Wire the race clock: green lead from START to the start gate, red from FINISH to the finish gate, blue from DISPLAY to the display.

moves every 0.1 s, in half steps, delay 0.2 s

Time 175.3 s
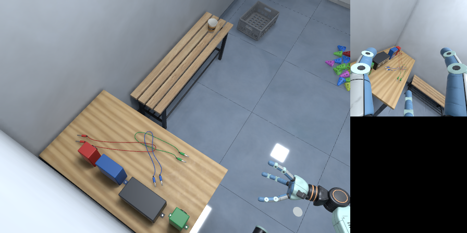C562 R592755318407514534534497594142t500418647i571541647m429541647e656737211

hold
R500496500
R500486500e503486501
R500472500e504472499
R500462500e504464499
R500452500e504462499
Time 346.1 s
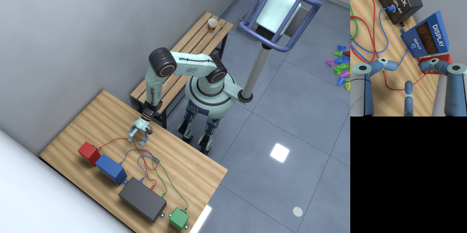C562 R446852395453556431413458526050t500467634i529516634m472516633e489732442

done
